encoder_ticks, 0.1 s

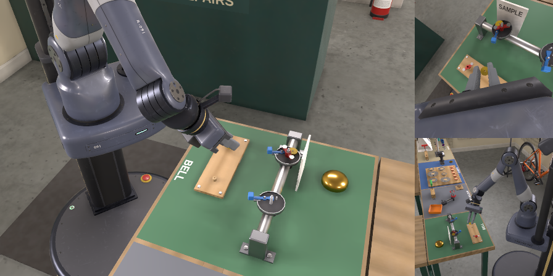R joints -12 30 109 -122 -48 -121, 422 224 953, 0 65 -76, 100 -1 -2, 19. Torso joints 513. Base. Camera 951 -97 1537, -65 33 -68, 47 88 -3
1911,2387,3288,663,1497,677,19,513,0,0,2048

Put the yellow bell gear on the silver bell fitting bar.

1940,2411,3192,605,1440,738,0,513,0,0,2048
